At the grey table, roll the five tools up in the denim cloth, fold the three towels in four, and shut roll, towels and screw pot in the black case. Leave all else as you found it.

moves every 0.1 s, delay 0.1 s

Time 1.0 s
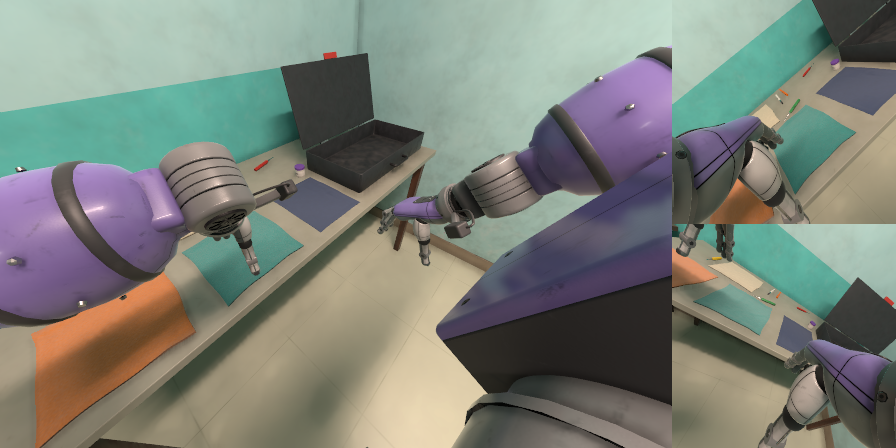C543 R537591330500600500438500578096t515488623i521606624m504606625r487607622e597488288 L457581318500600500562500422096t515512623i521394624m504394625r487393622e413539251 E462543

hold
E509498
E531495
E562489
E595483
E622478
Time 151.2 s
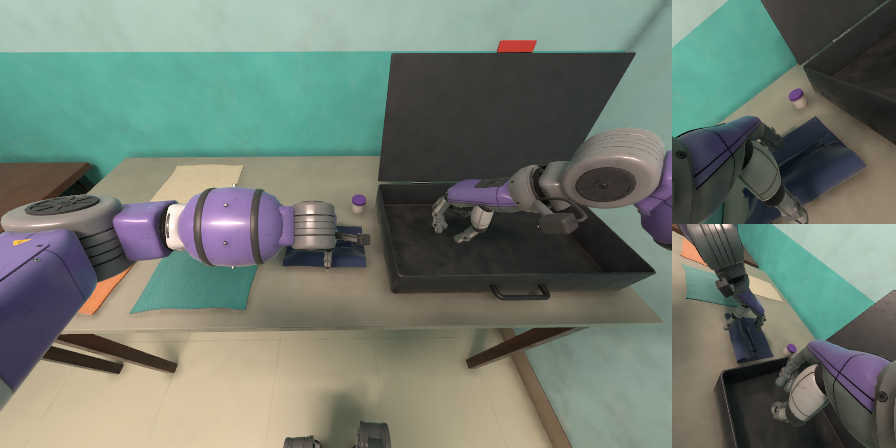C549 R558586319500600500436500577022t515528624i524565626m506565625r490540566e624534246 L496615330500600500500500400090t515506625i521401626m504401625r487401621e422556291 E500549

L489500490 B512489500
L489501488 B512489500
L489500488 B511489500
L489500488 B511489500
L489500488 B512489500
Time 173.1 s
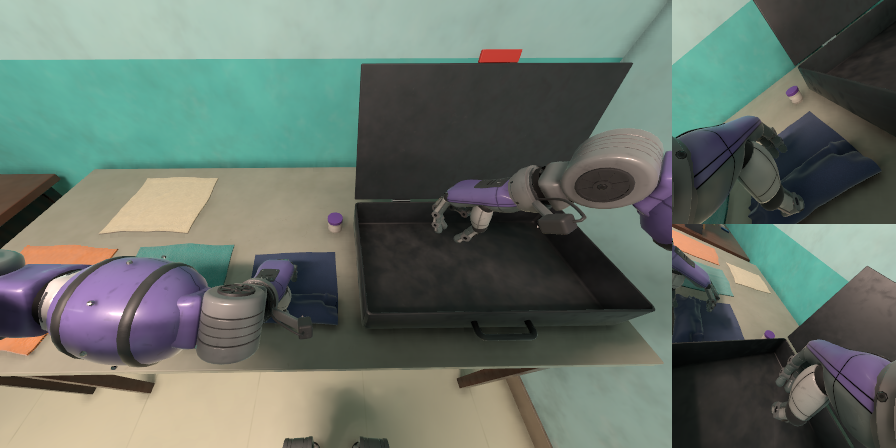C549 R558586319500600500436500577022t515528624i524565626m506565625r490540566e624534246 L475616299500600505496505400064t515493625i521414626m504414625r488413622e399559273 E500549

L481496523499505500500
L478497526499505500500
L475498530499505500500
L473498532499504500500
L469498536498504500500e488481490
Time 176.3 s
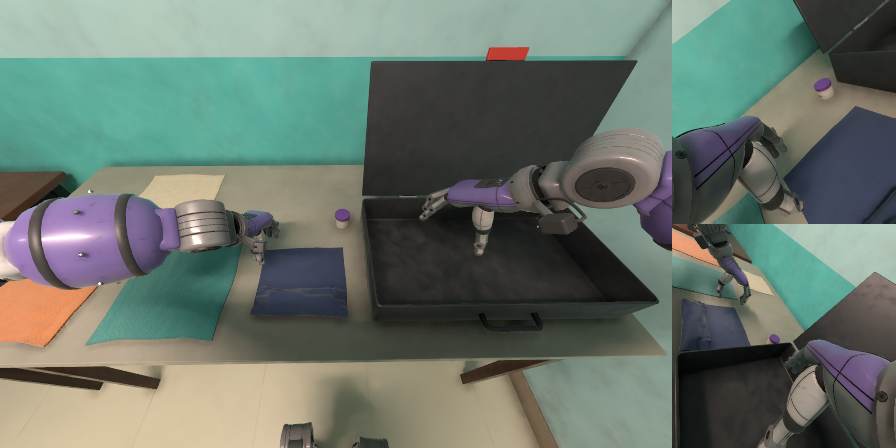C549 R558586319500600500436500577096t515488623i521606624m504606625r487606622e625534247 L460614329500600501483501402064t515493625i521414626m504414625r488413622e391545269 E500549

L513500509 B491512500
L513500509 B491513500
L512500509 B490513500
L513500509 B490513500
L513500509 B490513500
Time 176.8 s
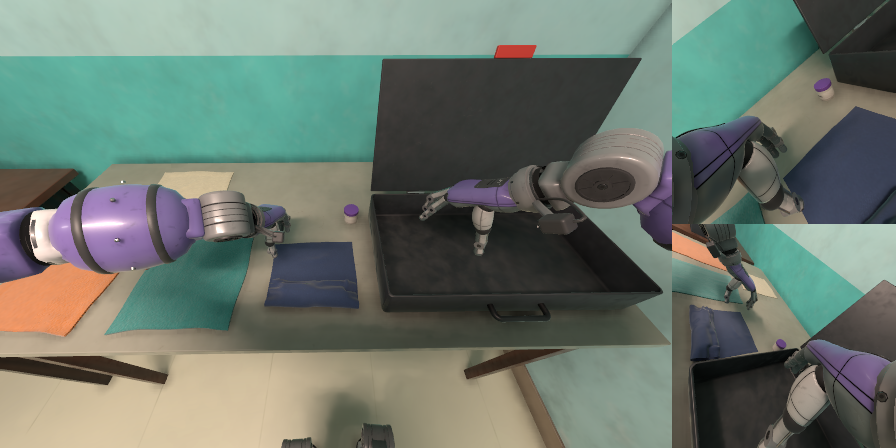C549 R558586319500600500436500577096t515488623i521606624m504606625r487606622e625534247 L467614334500600501483501402064t515493625i521414626m504414625r488413622e397547275 E500549

L513500510 B491513500
L513500510e511499512 B491513500
L513500509 B491512500
L512500508 B491512500
L512499509 B491512500
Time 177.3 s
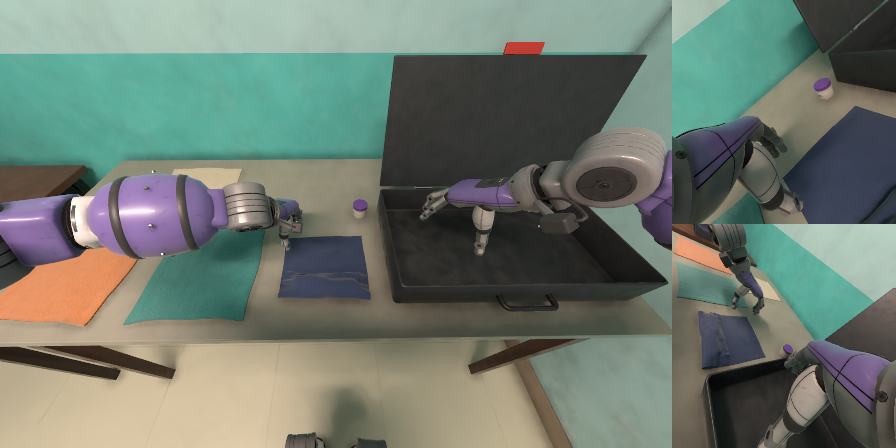C549 R558586319500600500436500577096t515488623i521606624m504606625r487606622e625534247 L474613339500600501483501402064t515493625i521414626m504414625r488413622e403547281 E500549

L511500508 B492511500
L510500508 B492510500
L509500507 B493509500
L508500506 B494508500
L507500505 B495507500
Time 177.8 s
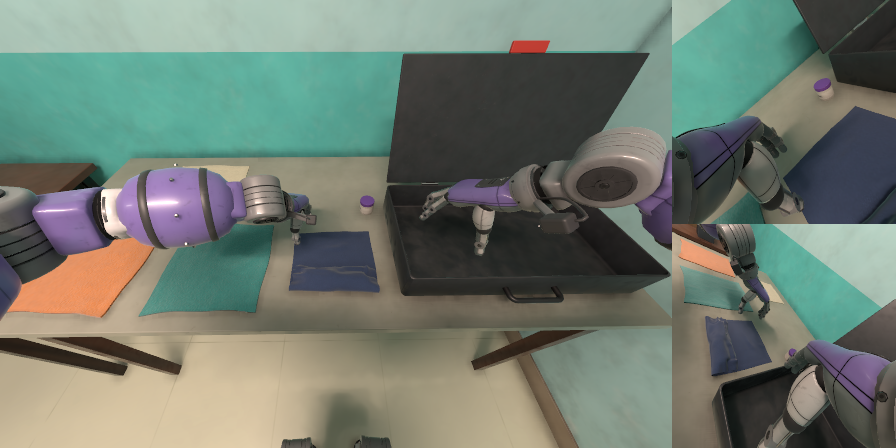C549 R558586319500600500436500577096t515488623i521606624m504606625r487606622e625534247 L479613344500600501483501402064t515493625i521414626m504414625r488413622e408548286 E500549

L506500504 B496506500
L505500503 B497505500
L504500503 B497504500
hold
hold
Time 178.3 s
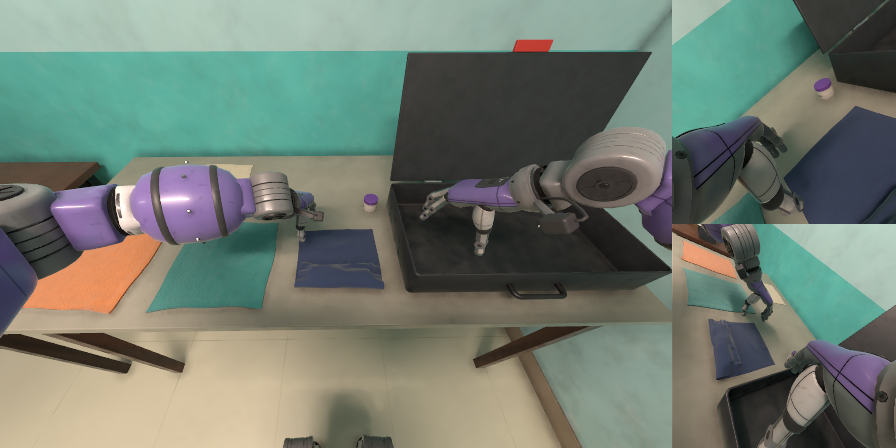C549 R558586319500600500436500577096t515488623i521606624m504606625r487606622e625534246 L482613345500600501483501402064t515493625i521414626m504414625r488413622e411549287 E500549

hold
hold
hold
hold
hold
R486501506500503500500t500508501i500493501m500496500r500497500 L500501500t500497500i500502500m500503500r500503500
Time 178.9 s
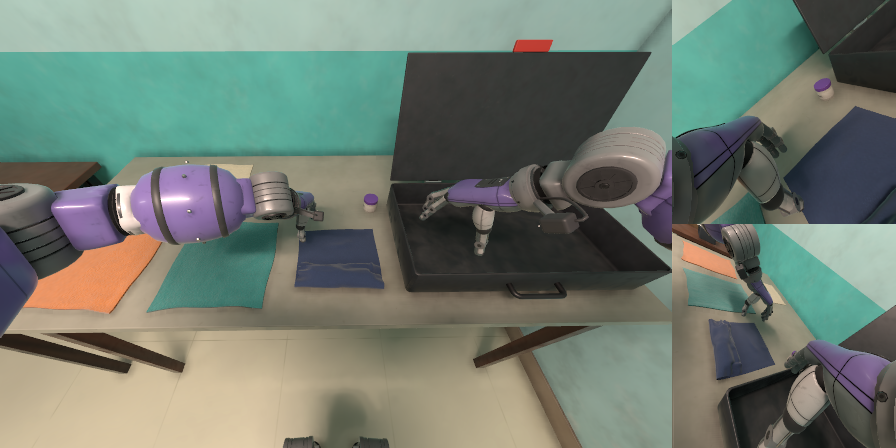C549 R558586319500600500436500577096t515488623i521606624m504606625r487606622e624534246 L482613345500600501483501402064t515493625i521414626m504414625r488413622e411549287 E500549

R472502513500507500500t500514501i500487501m500491500r500491500 Lt500492500i500508500m500505500r500505500
R467503515500508500500t500516501i500486501m500488500r500488500 L500502501t500496500i500505500m500505500r500505500
R469503515500508500500t500513500i500488500m500488500r500489500 L500502501t500496500i500504500m500505500r500505500
R471505514500508500500t500513500i500488500m500488500r500488500 L500502500t500497500i500503500m500505500r500505500
R472506514501508500500t500512500i500489500m500488500r500488500 L500503500
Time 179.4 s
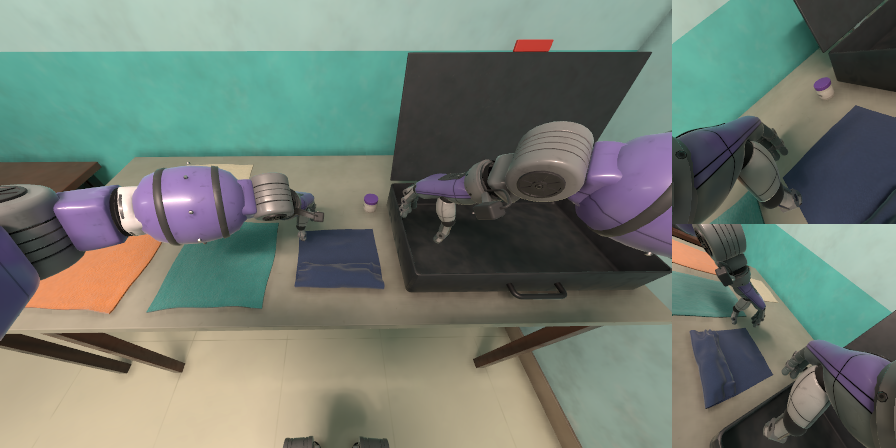C549 R543587325500600499446500584069t515506624i521588626m504592625r487593622e619537259 L482614346500600501483501402052t515487625i521420626m504420625r488420622e411549287 E500549

R475507513501508500500t500507500i500495500m500488500r500488500 L500503500t499500500i500501500m500501500
R477509513500508500500t500504500i500495500m500495500r500495500 L500503500t500495499i500504499m500502499
R480510512500508500500m500495500r500495500e482505522 L500503500t500498500i500501500m501500500
R482510512501508500500t500505500i500496500m500499500 L500504500t500497500i500503500m500501500
R485510512501508500500t500500501i500499500m500498500r500498500 L500503500t500501500i500499500m500499500
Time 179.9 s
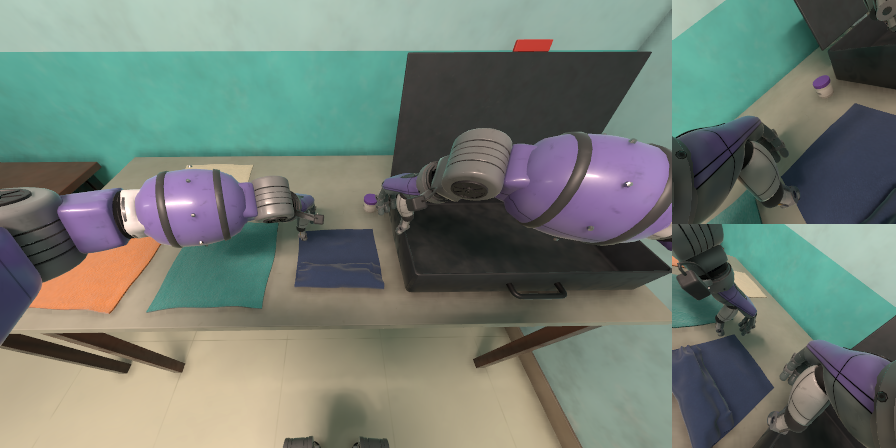C549 R531592332500600500459500591047t515516624i521578626m504579625r487580622e609541274 L482616345500600501483501402045t515483624i521424625m504423625r488422622e411550287 E500549

R488511512500508500500t500505500i500497500m500498500r500499500 L500503500
R491512512500506500500t500499500i500501500m500499500 L500504500
R493514511501505500500i500501500 L500505500
R495517510501505500500 L500504500
R495520510500504500500 L500504500
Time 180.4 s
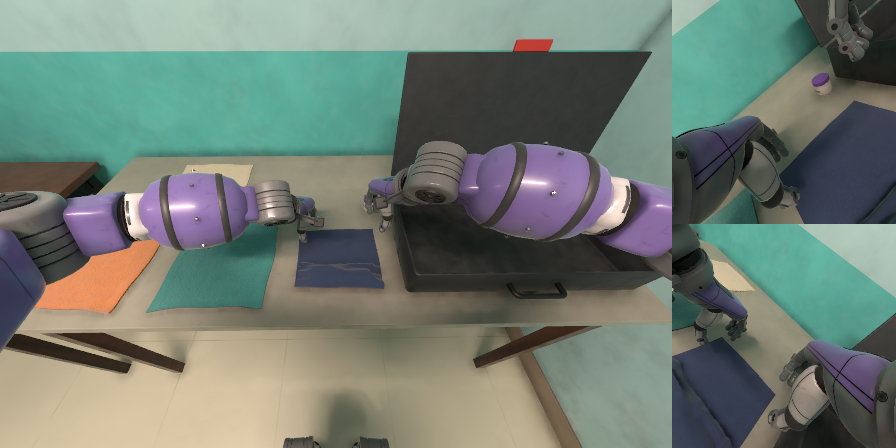C549 R525599339500600500471500596045t515517624i521577626m504577625r487578622e601546281 L482618346500600501483501402046t515484624i521423625m504422625r488422622e412551287 E500549

R495523511501504500500t500499500 L499505500
R496526510501504500500 L499506500
R497528509501503500500 L500506500
R498529509501504500500e489512503 L501506499
R498530509501504500500 L500506499
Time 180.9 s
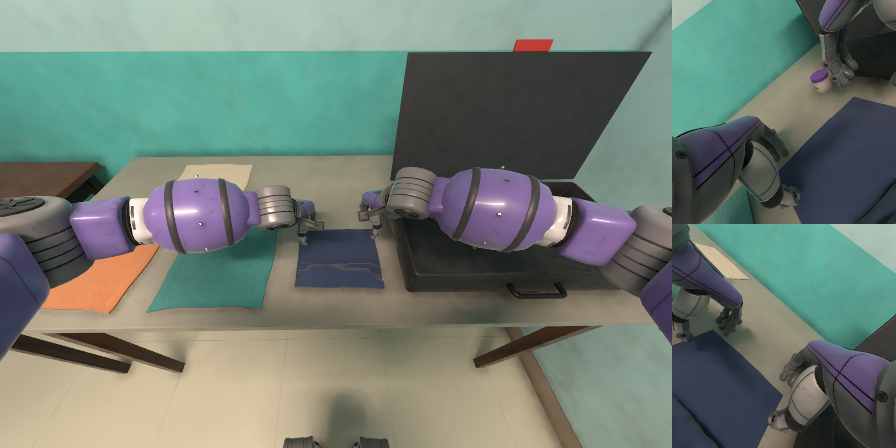C549 R523613344500600501478499598046t515516624i521577626m504577625r487578622e595553283 L482621346500600501483501402046t515484624i521423625m504422625r488422622e412553287 E500549

R499529508501503500500 L500505500
R499519505500502500500
R500506502 L500501500
L500500500
hold
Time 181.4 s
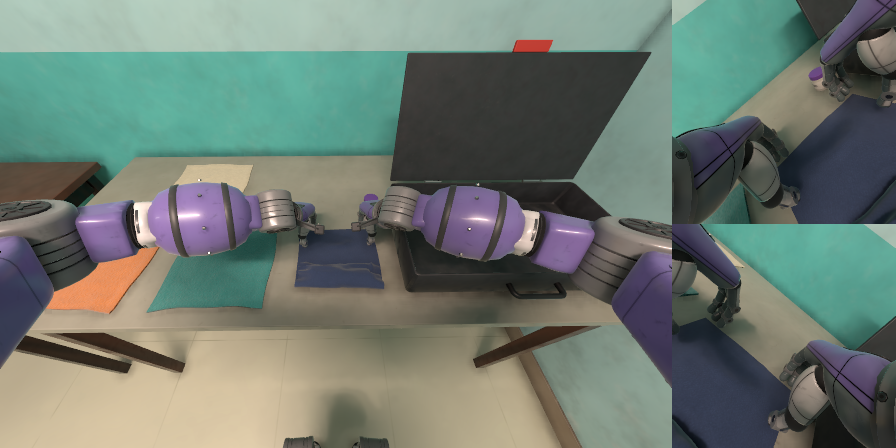C549 R523623347500600501482499598046t515516624i521577626m504577625r487578622e590559284 L482623345500600501483501402046t515484624i521423625m504422625r488422622e413554286 E500549

R500500500 L500501500
R500504498 L500504499
R500508496 L500508498
R500508497 L500508498
R500507498 L500507498
R500505499 L500505499
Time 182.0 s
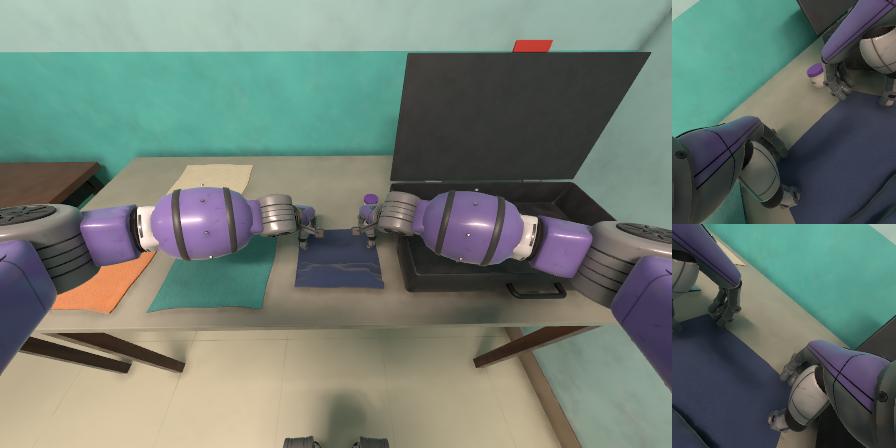C549 R523625346500600501482499598046t515516624i521577626m504577625r487578622e591560283 L482625345500600501483501402046t515484624i521423625m504422625r488422622e413556286 E500549

R500504499 L500504500
R500502500
R500502500 L500502500
hold
hold
Rt500505500i500495500m500495500r500495500 Lt500495500i500505500m500504500r500505500
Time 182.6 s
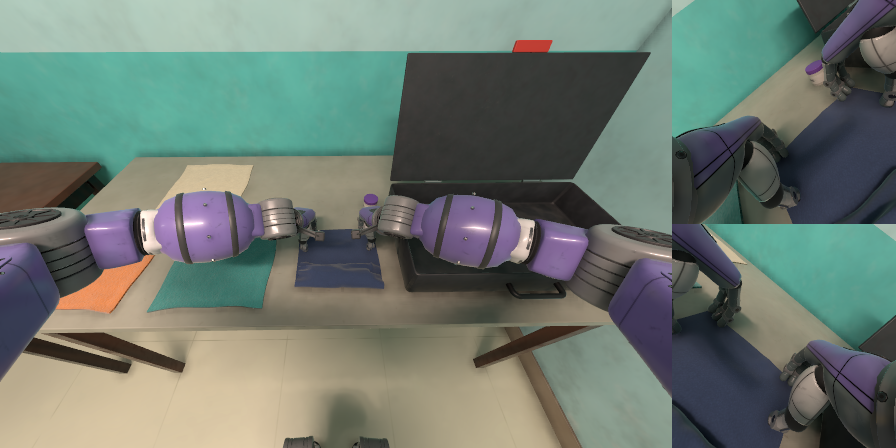C549 R523627346500600501482499598046t515516624i521577626m504577625r487578622e590561283 L482627345500600501483501402046t515484624i521423625m504422625r488422622e413557286 E500549

hold
Ri500495500m500495500r500495500 Lm500504500r500505500
Rt500505500i500494500m500495500r500494500 Lt500496500i500504500m500504500r500505500
Ri500494500m500495500r500494500 Lt500496500i500504500m500504500r500505500
Rt500505500i500494500m500495500r500494500 Lt500496500i500504500m500504500r500505500
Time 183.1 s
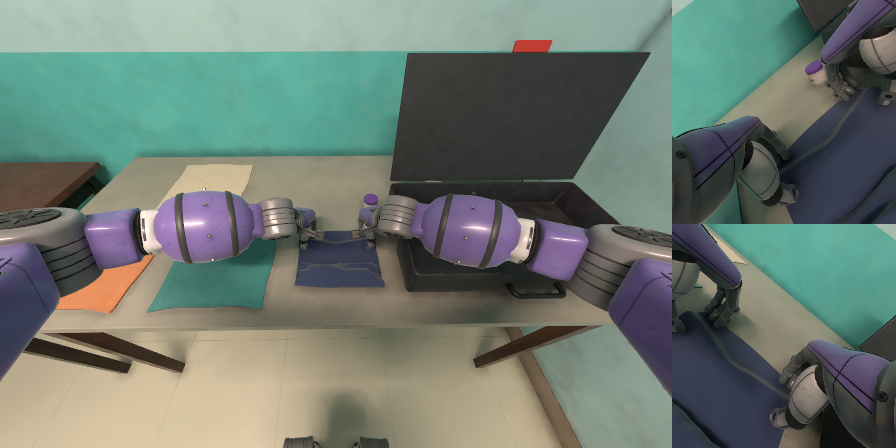C549 R523627346500600501482499598034t514521625i521570626m504570625r487570622e590561283 L482627345500600501483501402036t515480624i521429625m504428625r488429622e413557286 E500549

Rt501505500i500494500m500495500r500494500 Lt500496500i500505500m500504500r500505500
Rt501505500i500494500m500495500r500494500 Lt500495500m500504500r500505500
Rt500506500i500494500m500495500r500494500 Lt500495500i500505500m500504500r500505500
Rt500506500i500494500m500495500r500494500 Lt500495500i500505500m500504500r500505500
Rt500506500i500494500m500495500r500494500 Lt500495500i500505500m500504500r500505500
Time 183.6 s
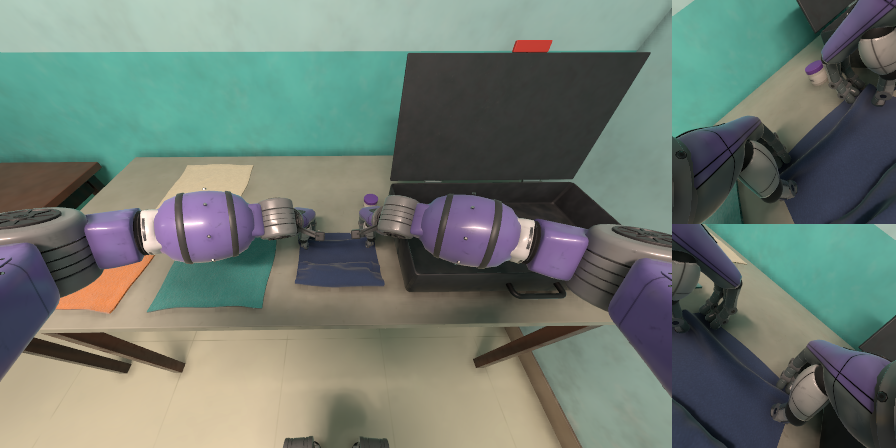C549 R522627346500600501482499598020t515526625i521561626m504563625r487561622e590561283 L482627345500600501483501402025t515475625i521436625m504434625r488437622e413557286 E500549

Rt500506500i500493500m500495500r500494500 Lt500495500i500505500m500504500r500505500
Rt500506500i500493500m500495500r500494500 Lt500494500i500505500m500504500r500505500
Rt500507500i500493499m500495500r500494500 Lt500494500i500505500m500504501r500505500
Rt500507500i500492498m500495500r500494499 Lt500494500i500506500m500504501r500505500
Rt500507499m500495500r500494499 Lt500494500i500506500m500505500r500505500
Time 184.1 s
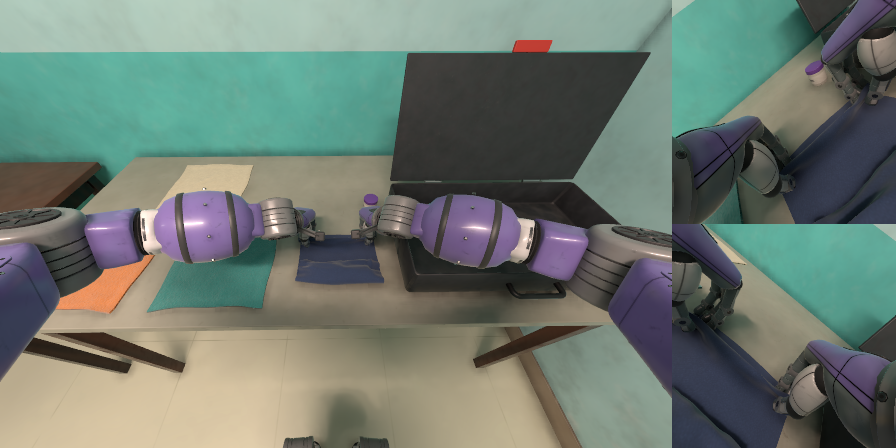C549 R522626346500600501482499598003t515534625i521551626m504555625r487552622e590561283 L482627345500600501483501402011t515468625i521443626m504440625r488445622e413557286 E500549

Rt500508499m500495500 Lt500494500i500506500m500506500r500505500
Rt500504499m500494500 Lt500494500i500506499m500505500r500505500
Rt501510497i499495498m500498499 Lt500493500i500506499m500505500r500504500
Rt502521493i498488495m500496497 Lt500492499m500506499
Rt503531487i498483492m501493495 Lt500496499m500506500
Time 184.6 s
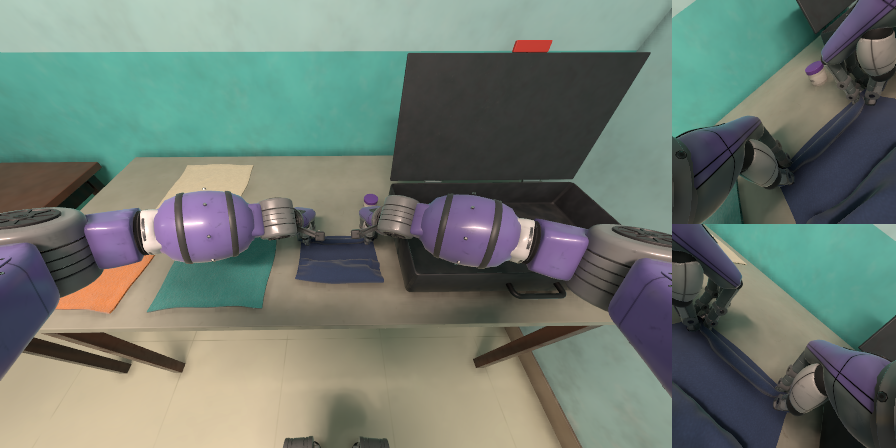C549 R522626346500600501482499598000t515536625i521550626m504549626r487547621e590561283 L482627345500600501483501402000t515462626i522449626m504448626r488452622e413557286 E500549

Rt504533485i498481491 Lt501489497i499506498m500503499
Lt502478492i498512495m500505497
Lt503467486i497517492m501507495
Lt504465484i497519491m501508495
R501502499 L499502499
R501502498 L499502497
R500502497 L499502497
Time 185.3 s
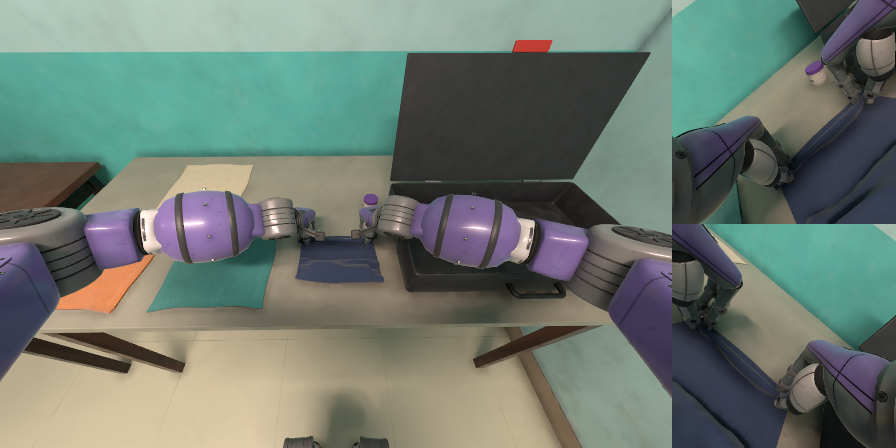C549 R522626346500600501482499598000t515538625i521550626m505549625r487547621e590561283 L482627345500600501483501402000t514460625i521449626m504450625r488453622e413557286 E500549

R500502496 L499502497
R501502497 L500502497
R501502497 L500502496
R501502497 L499502496
R500502496 L499502497
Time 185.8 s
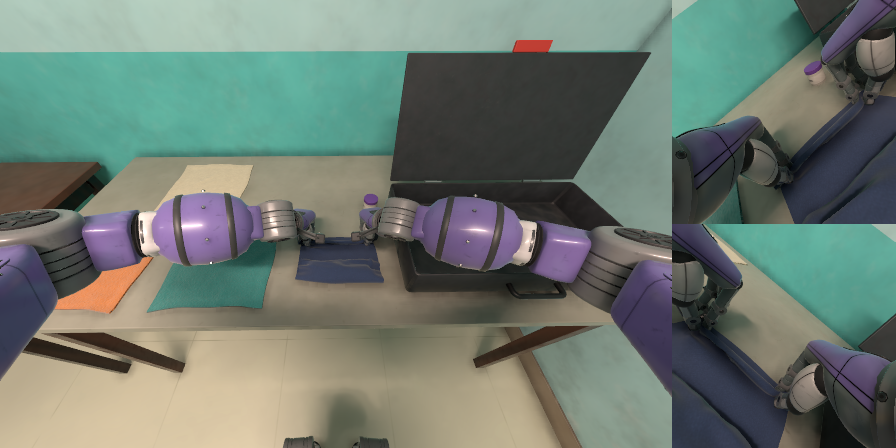C549 R522626344500600501482499598000t515538625i521550626m505549625r487547621e591561282 L482627343500600501483501402000t514460625i521449626m504450625r488453622e413557285 E500549

R500502496 L499502497
R501502497 L499502497
R501502497 L499502497
R500502497 L499502497e499498500
R500502497 L499502496e498498500
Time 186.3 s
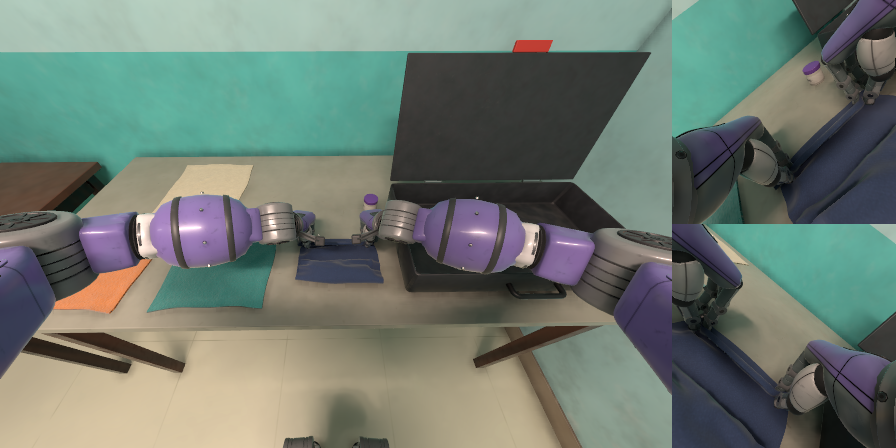C549 R523626343500600501482499598000t515538625i521550626m505549625r487547621e592562282 L482627342500600501483501402000t514460625i521449626m504450625r488453622e412557285 E500549

R500502497
hold
hold
hold
hold
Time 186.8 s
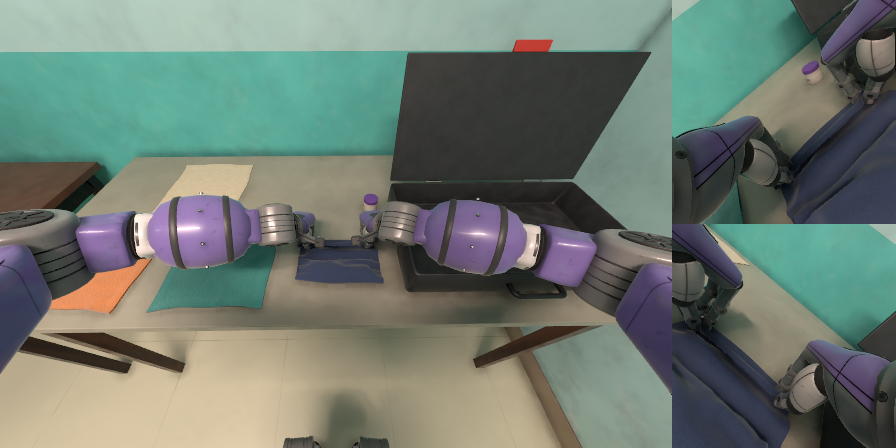C549 R522626342500600501482499598000t515538625i521550626m505549625r487547621e592562281 L482626341500600501483501402000t514460625i521449626m504450625r488453622e412556285 E500549

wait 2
R500497498502500500500 L499497498501500500500
R500491497503500500500e504495499 L499491497503500500500
R500488496504500500500 L500488496504500500500
R500488495504500500500 L500488496504500500500
R500490494504500500500 L500490495504500500500
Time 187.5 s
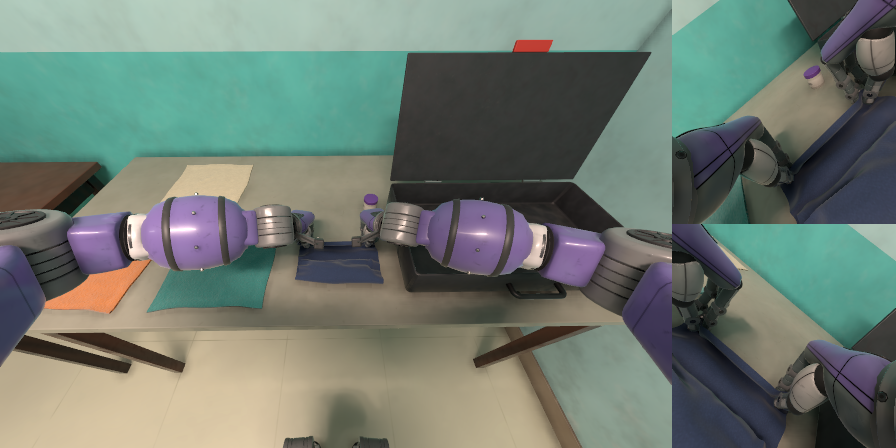C549 R522623341500600505482495598000t515538625i521550626m505549625r487547621e593560281 L482623340500600505483505402000t514460625i521449626m504450625r488453622e410556284 E500549

R500489493504500500500 L500489494505500500500
R501490492504500500500 L500490492505500500500
R501490491504500500500 L500490491504500500500
R500491490504500500500 L500491490504500500500
R501492489505500500500 L500493490505500500500
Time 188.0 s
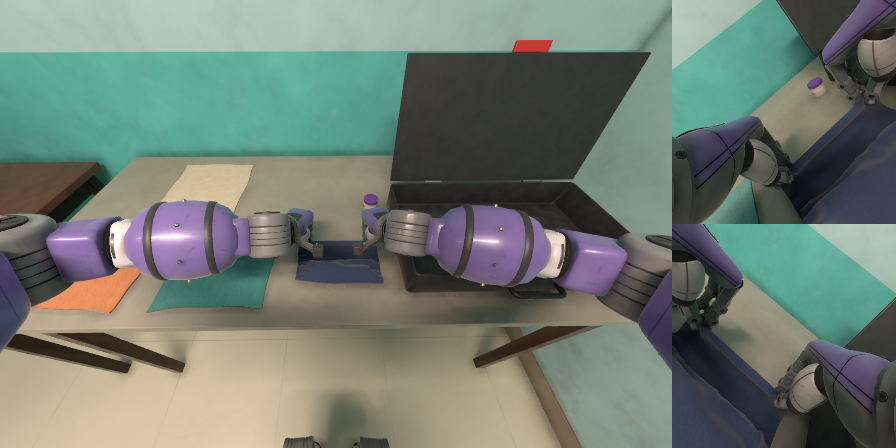C549 R522618337500599513482487598000t515538625i521550626m505549625r487547621e597560278 L482618337500599513482513402000t514460625i521449626m504450625r488453622e407555282 E500549

R501495489505500500500 L500495489505500500500
R501497488505500500500 L500496489504500500500e497501498
R501499488505500499500e504502495 L500499489505500500500e498502498
R501500488505500499500e503502495 L500500489506500500500
R501500488506500500500e504504493 L500500488506500500500
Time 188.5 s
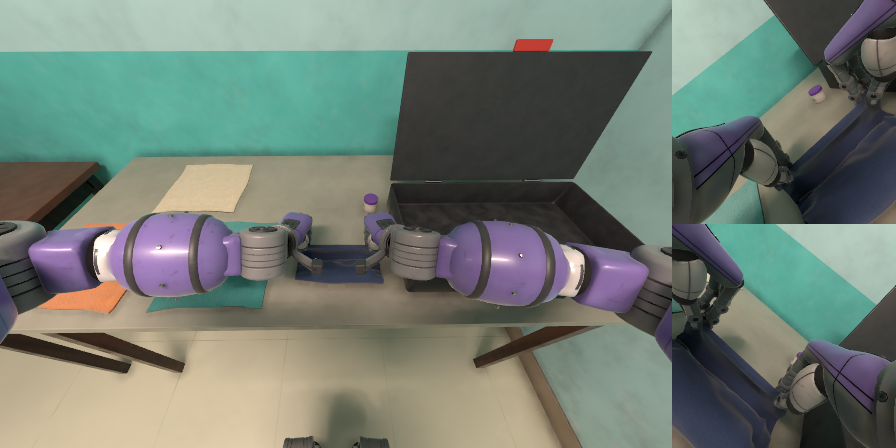C549 R523614331500597522482478596000t515538625i521550626m505549625r487547621e600561275 L482614331500597522482522404000t514460625i521449626m504450625r488453622e405556280 E500549

R501501487506500500500 L500501487506500500500
R501501487506500500500 L500501488506500501500
R501501487506500500500 L500501488505500500500
R501501491 L500501492503500500500
hold
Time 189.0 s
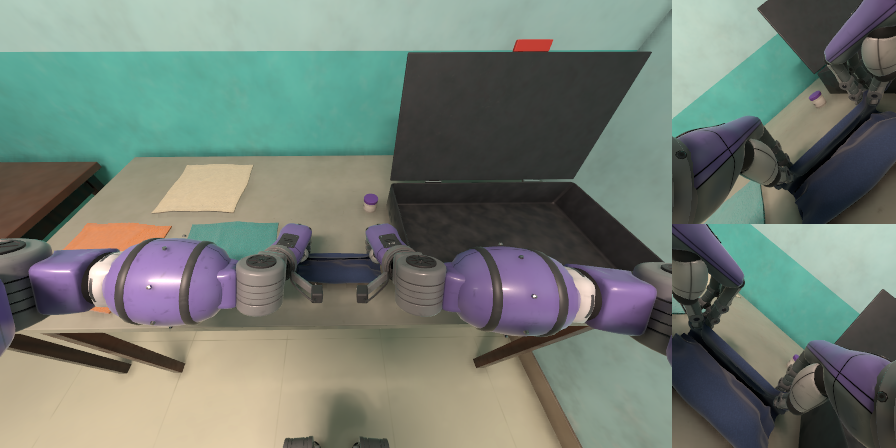C549 R523614325500594533482467593000t515538625i521550626m505549625r487547621e601565271 L482614325500594533482533407000t514460625i521449626m504450625r488453622e404560276 E500549

hold
R500500501
hold
hold
R500501496501500500500 L500501496501500500500
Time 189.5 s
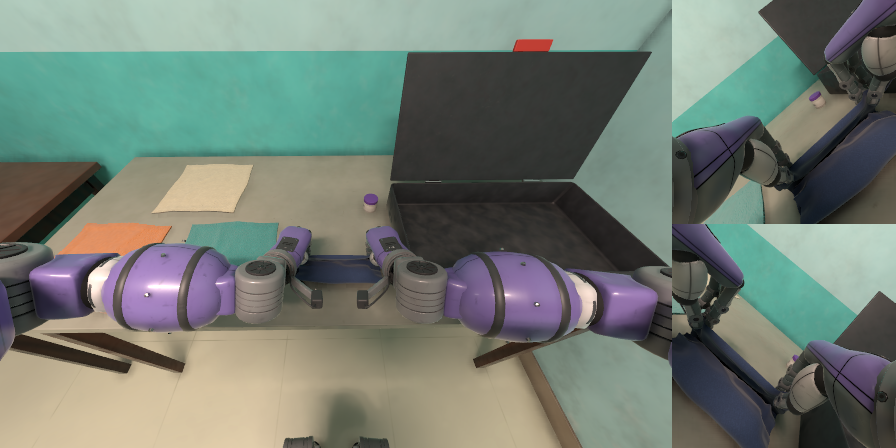C549 R523614324500594534482467593000t515538625i521550626m505549625r487547621e602565270 L482615324500594534482533407000t514460625i521449626m504450625r488453622e404561276 E500549

R500502491 L500502491
R501503489501500500500 L500502489501500500500
R501503489 L500503489502500500500
R500504490501500500500 L500504490
R500504491502500500500 L499504490501500500500
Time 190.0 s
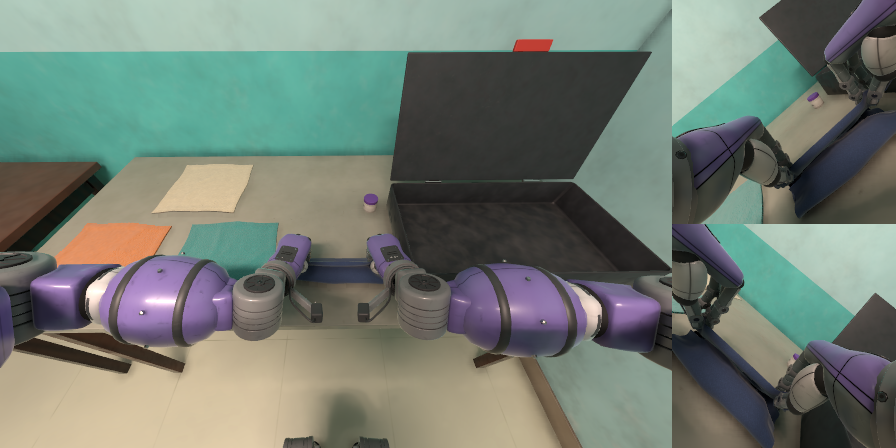C549 R523615319500593536482465592000t515538625i521550626m505549625r487547621e602567268 L482616319500593536482536408000t514460625i521449626m504450625r488453622e403563275 E500549

R500504490e500502497 L499504491e500502499
R500504490 L500504491501500500500
R501504491 L501504491
R501504491 L500504491
R501505490 L500505491
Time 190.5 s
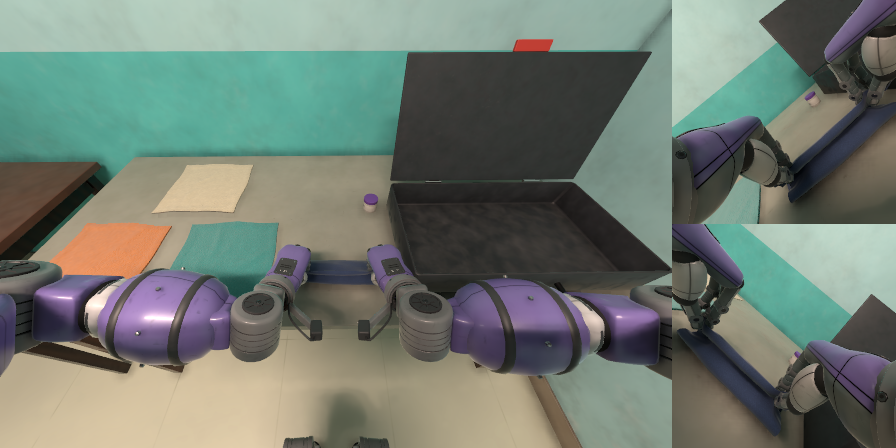C549 R523618314500593537482463591000t515538625i521550626m505549625r487547621e603568266 L482618314500593537483537409000t514460625i521449626m504450625r488453622e403565273 E500549

R500505491 L500505492
R500506491 L500505492
R501506492 L500505493
R501503495 L500504496
hold
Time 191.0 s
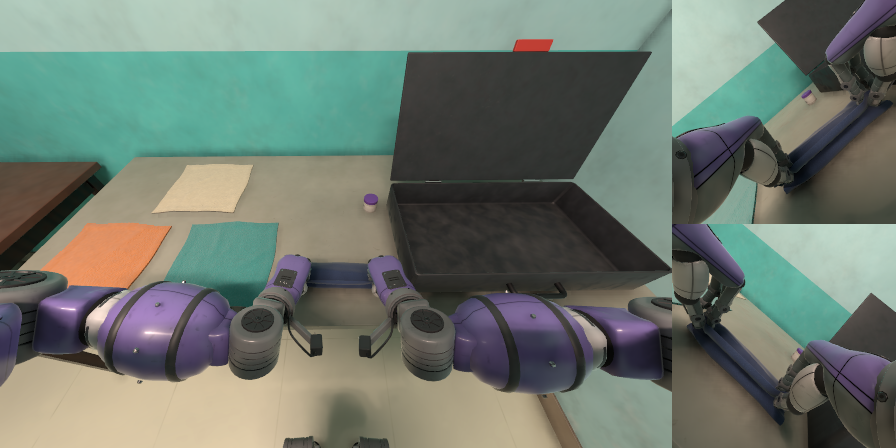C549 R524620310500593537482463591000t515538625i521550626m505549625r487547621e603571264 L482620310500593537482537409000t514460625i521449626m504450625r488453622e404568271 E500549

hold
hold
hold
hold
hold
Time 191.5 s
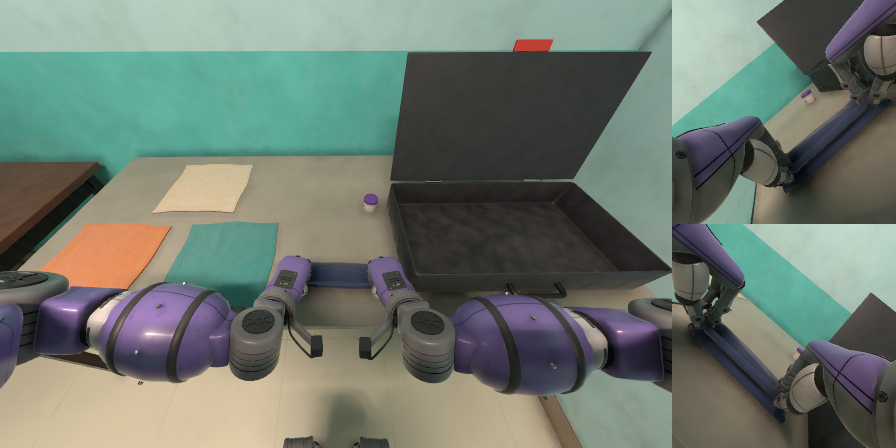C549 R524621309500593537482463591000t515538625i521550626m505549625r487547621e603571264 L482621310500593537482537409000t514460625i521449626m504450625r488453622e404568271 E500549

hold
hold
hold
hold
hold
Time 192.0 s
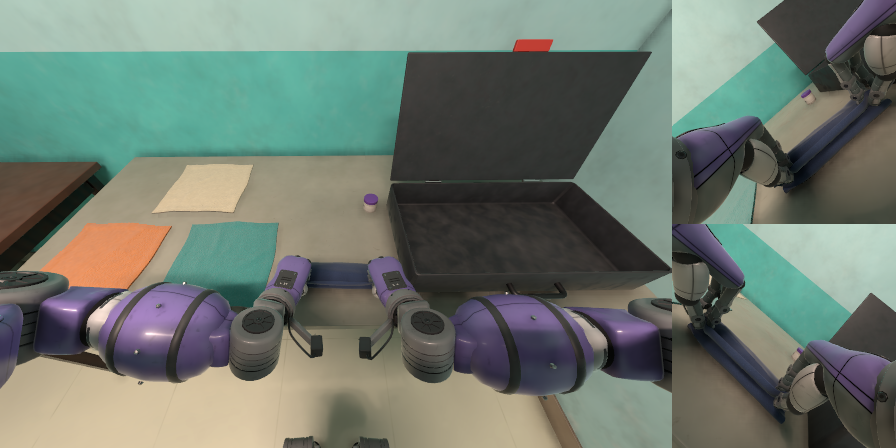C549 R524620309500593537482463591000t515538625i521550626m505549625r487547621e603571264 L482621310500593537482537409000t514460625i521449626m504450625r488453622e404568271 E500549

hold
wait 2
R500501497 L500501496
R500502494499500500500 L500502493499500500500
R500503493498500500500 L500503493498500500500
R501503493 L500503494498500500500
